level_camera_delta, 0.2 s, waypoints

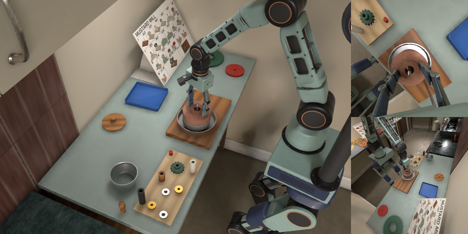R 94 949 986, 0 100 0, -68 0 73, 69. Base. Camera 1070, 0 72 70, 100 0 0

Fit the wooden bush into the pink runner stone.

R492479494500500500472 B500500500
